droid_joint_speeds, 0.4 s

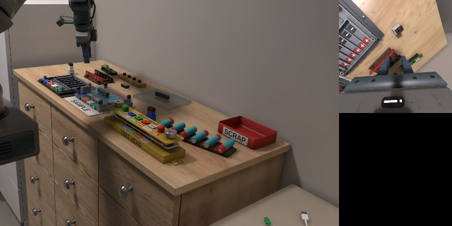R joints -18 45 24 87 -26 37 -87, 591 355 981, 22 17 -96, 63 73 27, 34. Torso joints 585. Base. Camera -175 -922 1336, 65 67 -36, 74 -67 7

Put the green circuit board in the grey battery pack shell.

[-0.34, 0.67, -0.06, -1.27, -0.46, 0.73, -0.90, 0.69, 0.001, 0.000, 0.000, 0.000]
